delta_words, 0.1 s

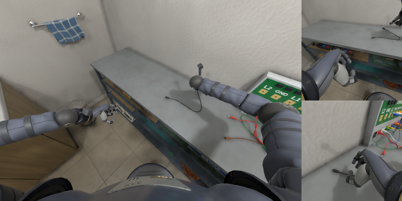R 369 516 516, 10 82 56, 99 -1 -17, 13, tips 17 27 106, 17 67 108, 6 43 74, -10 40 66, -21 39 60. L -194 506 280, 57 82 -8, -14 0 -99, 13, tips 17 -27 107, 17 -67 107, 7 -44 74, -10 -40 66, -22 -39 60. Base. Head -2 52. Camera 596, 0 79 62, 100 0 0

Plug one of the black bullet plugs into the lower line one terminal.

R left 1 down 25 away 25 tipaway 0 close 1t500500500m500501500r500500500l500500500 L right 0 open 1t500500500i501500500m500500500r500500500l500500499 B500500500
